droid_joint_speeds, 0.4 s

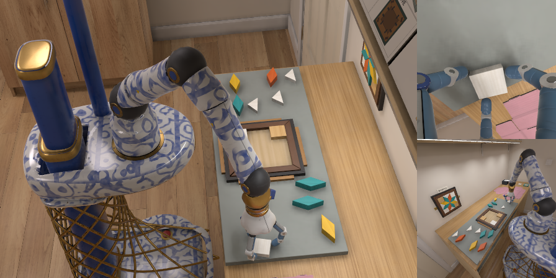R joints 42 41 -6 103 6 33 9, 388 -355 832, 3 -5 -100, 50 -86 6, 63, tips 0 -39 142, 34 20 141, -34 19 141. Torso joints 529. Base. Camera 283 -1316 2230, 0 70 -71, 100 -6 -7

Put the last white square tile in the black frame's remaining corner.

[0.00, 0.01, 0.00, 0.00, 0.00, -0.01, 0.00, 0.62, 0.000, 0.012, -0.014, -0.009, -0.004, -0.016, 0.011, -0.006, -0.015, 0.000, 0.000, 0.000, 0.000]
